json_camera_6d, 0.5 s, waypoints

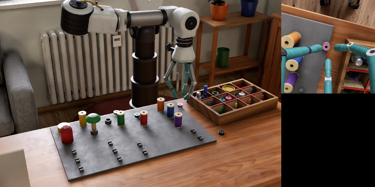R 157 5 1356, 1 89 46, 99 -6 10, 29, tips 0 -21 199, 18 10 199, -18 10 199. Base. Camera 1534, -1 -89 -46
{"arm": {"position": [0.157, 0.005, 1.356], "rotation": [-0.118, -0.460, 0.880, 0.993, -0.063, 0.100], "gripper": 0.029, "thumb": [0.000, -0.021, 0.199], "index": [0.018, 0.010, 0.199], "middle": [-0.018, 0.010, 0.199]}, "base": [0.000, 0.000, 0.000]}

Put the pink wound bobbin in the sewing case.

{"arm": {"position": [0.152, 0.041, 1.372], "rotation": [-0.173, -0.457, 0.872, 0.985, -0.088, 0.149], "gripper": 0.029, "thumb": [0.000, -0.021, 0.199], "index": [0.018, 0.011, 0.199], "middle": [-0.018, 0.011, 0.199]}, "base": [0.000, 0.000, 0.000]}
